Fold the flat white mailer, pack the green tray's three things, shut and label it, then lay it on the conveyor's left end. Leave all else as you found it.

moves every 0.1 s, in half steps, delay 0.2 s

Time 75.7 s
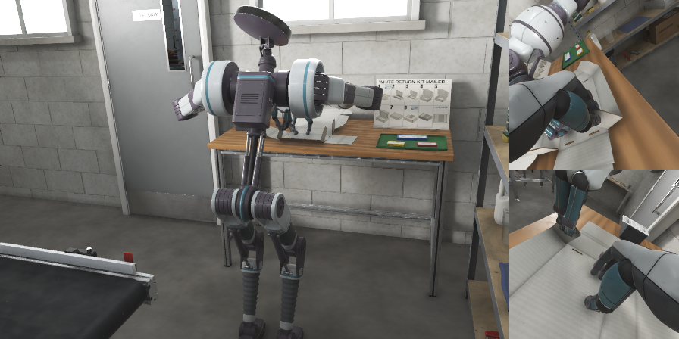C518 R563659901495599489406499533049t519523653i530593654m505592653e635596801 L533645880503600498405504532000t523452653i530436655m506431656e406606849

R503518499t502506500i500499500m500499501 L517554547
R501498498t502504500 L512552535
R507468498497500503500t502501501i500502501m500500502e510482495 L508540521
R520432496501500504500t500496501i500503501m500502502e522466490 L503522509
R538412491504500508500t500495500i500503500m500502500e534464477 L500510500
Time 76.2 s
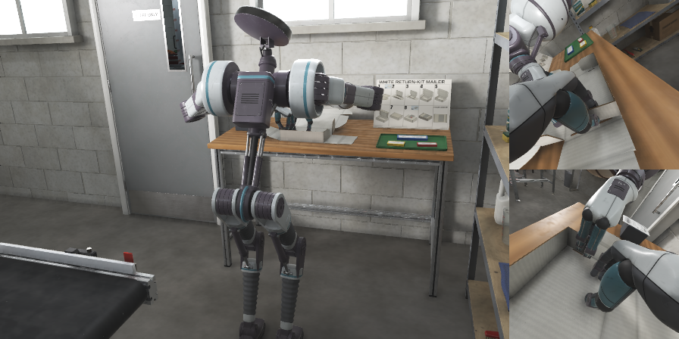C518 R563658900495599488406499533042t521528653i530589654m506591654e636596801 L537655892504600497405504532000t520452652i530437654m505431655e415609852

R562420484503502509500e545474462
R578426487505502512500t500498500i500501500e547482456
R582432486507502513500e546488454 Lt508475490i499516493m502513493
R574436485507502513500e539490456
R561446486505502510500e530490465
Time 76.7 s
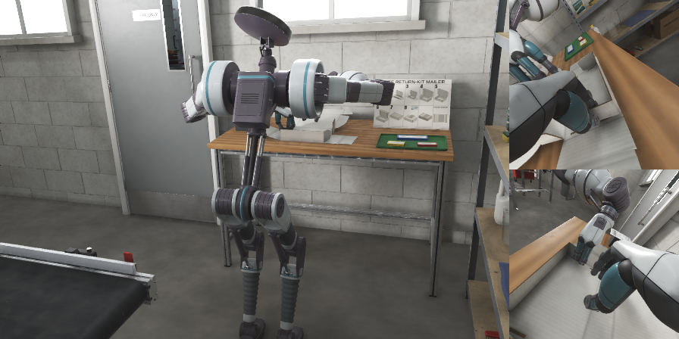C518 R577637898487599493406490534049t521523653i530593655m506593654e646588793 L537655893504600498405504532000t520452652i530437654m505431655e415610852

R543464490502500507500e519488479
R520486496e509492492
hold
hold
R499500502
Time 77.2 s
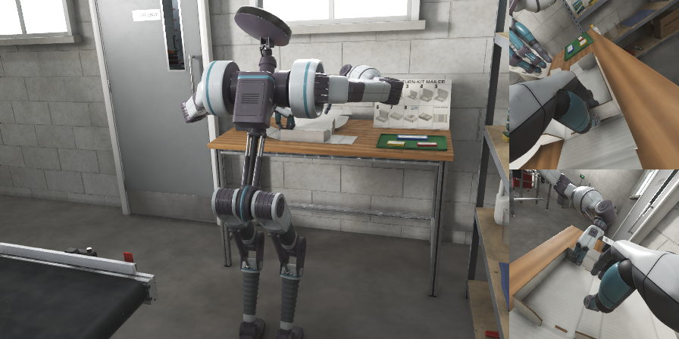C518 R589626895480598496408482534050t521523653i530593655m506593654e653585785 L538655893504600498405504532000t521452652i533437654m506432655e415610852

hold
Lt507474490i496516492m501514493
Rt515507501i501512500m500504502
Rt548531493i502536496m500519503
Rt564556474i505560484m500561496
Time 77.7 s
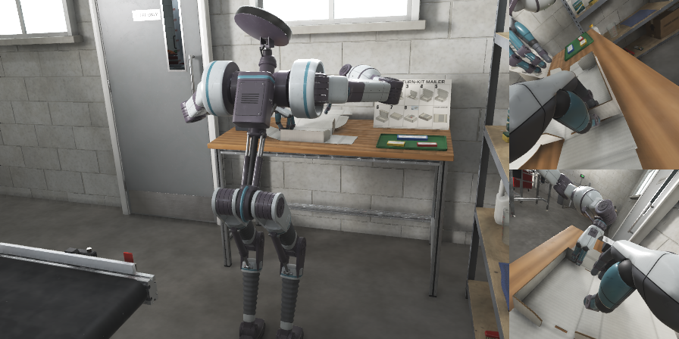C518 R589626895480598496408483534050t522523653i530593655m506593654e653585785 L537655893504600498405504532000t521452652i531437654m505432655e415610852

Rt550576454i506566470m501580479
Rt506579444i505543474m501567474 Lt509474490i499515493
Rt484554459i503520484m501537475
Rt480526482i502509490m500514487
Rt490506498i501507493m500507493
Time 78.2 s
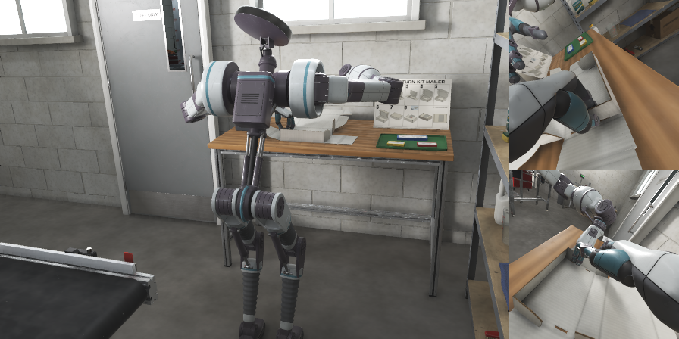C518 R589626895480598496408483534040t589614601i536669627m506680636e653585785 L537655893503600498405504532000t520452652i528436654m505432655e415610852

R504504501t496501501
R516528501499504510500t498500501 Lt510474490i502514494m502514492
R534558500496510520500t499501499
R550584501494514527500
R558594501494514532500 Li499516493
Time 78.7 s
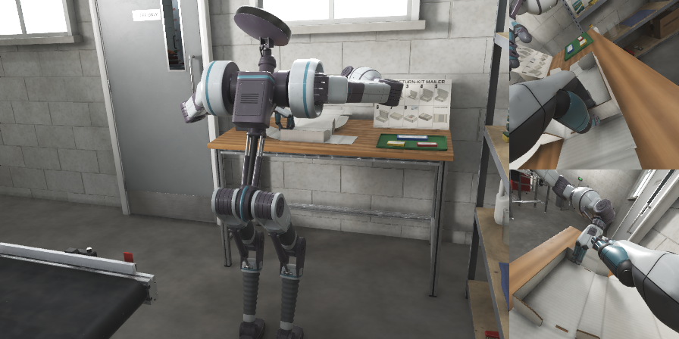C518 R590630895475597496409478536036t572627593i538678619m506690626e653587784 L537655893504600498405504532000t521452652i529436654m506432655e415610852

R558600501496516534500e490574478
R554598500494516534500
R542588494494512527500
R523578488492508518500
R502548480495504509500
